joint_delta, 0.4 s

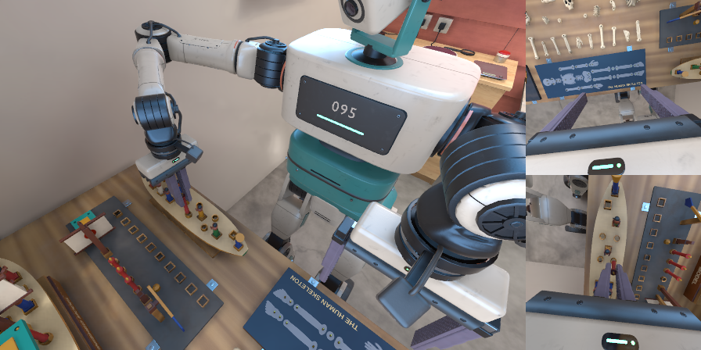R joints 100 66 -102 124 -88 86 -31, 371 -271 129, 0 1 -100, 100 -1 0, 13. L joints 106 48 -82 117 -71 103 -108, 370 190 266, 0 0 -100, 0 -100 0, 128. Torso joints 330. Base. Camera 560 134 644, -55 -42 -72, -63 78 3

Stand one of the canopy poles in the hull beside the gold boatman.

R481493492489490489491487 B500500500
